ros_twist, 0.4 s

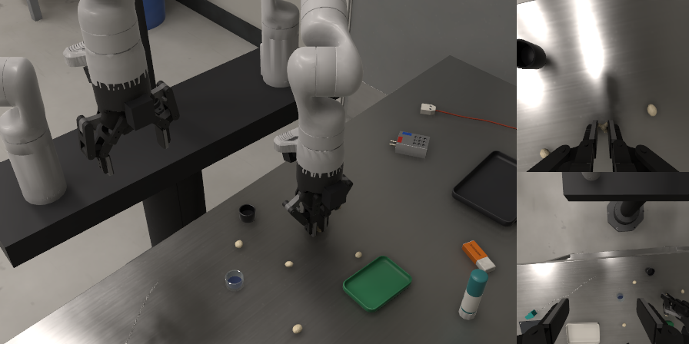R 466 -280 236, 0 0 -100, 0 100 0, 85. L 595 -30 25, 0 0 -100, 12 99 0, 14. Camera 1144 -566 855, -59 44 -68, 62 79 -2

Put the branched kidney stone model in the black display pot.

right_twist: {linear: {x: 0.000, y: 0.000, z: 0.000}, angular: {x: 0.00, y: 0.00, z: 0.00}}
right_gripper: {position: 0.085}
left_twist: {linear: {x: -0.043, y: -0.033, z: 0.116}, angular: {x: 0.00, y: 0.00, z: 0.00}}
left_gripper: {position: 0.008}
